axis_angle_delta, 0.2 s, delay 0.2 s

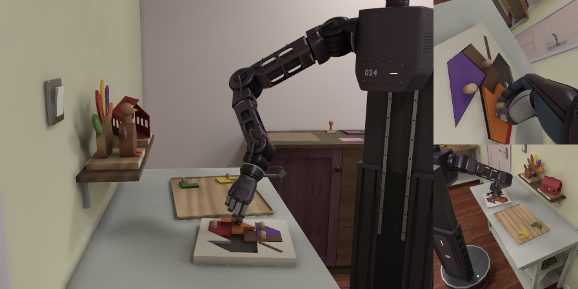R 452 -231 50, 11 -30 -95, 90 44 -4, 10, tips 13 25 105, 20 48 105, 5 47 105, -8 34 53, -18 33 48. Base. Camera 1326 472 489, -73 -65 -21, -67 75 0

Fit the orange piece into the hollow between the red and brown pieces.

position: 0.0 0.0 -0.9; rotation: -0.23 0.97 0.07 0.4; gripper: 0.0; thumb: 0.0 0.3 -0.1; index: 0.0 -0.1 0.0; middle: 0.1 -0.1 0.0; ring: 0.0 0.0 0.0; little: 0.0 0.0 0.0
base: 0.0 0.0 0.0
